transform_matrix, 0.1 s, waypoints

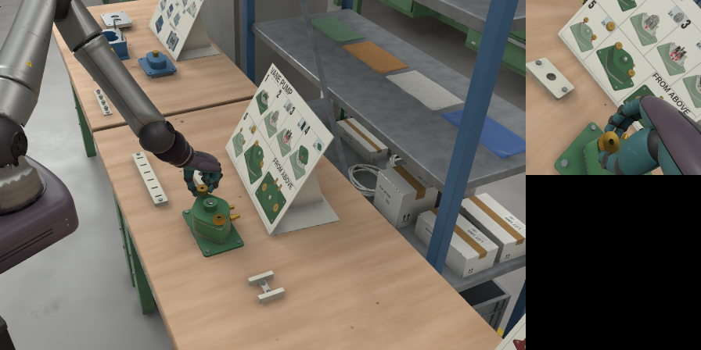R 505 -31 87, 0 0 -100, 98 -19 0, 22, tips 15 26 124, 23 63 125, 6 63 125, -10 43 55, -22 42 50. Base. Camera -227 -866 927, 61 53 -59, 66 -75 1
matrix: 0.193 0.981 0.002 0.505 0.981 -0.193 0.000 -0.031 0.001 0.002 -1.000 0.087; gripper: 0.022; thumb: 0.015 0.026 0.124; index: 0.023 0.063 0.125; middle: 0.006 0.063 0.125; ring: -0.010 0.043 0.055; little: -0.022 0.042 0.050
base: 0.000 0.000 0.000

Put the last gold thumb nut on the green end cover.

matrix: 0.934 0.357 -0.003 0.504 0.357 -0.934 -0.007 -0.030 -0.006 0.005 -1.000 0.087; gripper: 0.007; thumb: 0.018 0.043 0.120; index: 0.022 0.058 0.123; middle: 0.006 0.057 0.123; ring: -0.010 0.043 0.056; little: -0.022 0.042 0.051
